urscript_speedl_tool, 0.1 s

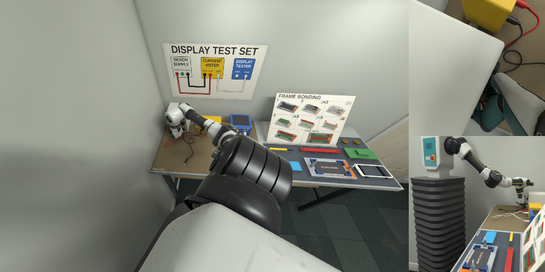R -222 669 585, -71 62 33, 64 77 -8, 0, tips 17 37 106, 18 58 108, 7 45 63, -10 43 56, -22 42 51. Base. Head -62 51. Camera 700, 0 77 63, 100 0 0

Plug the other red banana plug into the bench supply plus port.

speedl(in_tool([0.002, 0.001, -0.004, 0.00, 0.00, 0.00]), a=5)
rq_move(254)
set_thumb([-0.004, -0.029, 0.012])
set_index([-0.002, 0.030, 0.010])
set_middle([0.000, 0.003, 0.029])
set_ring([0.000, -0.001, 0.016])
set_little([0.007, -0.015, 0.009])
set_base([0.000, 0.000, 0.00])
set_head([0.00, 0.00])
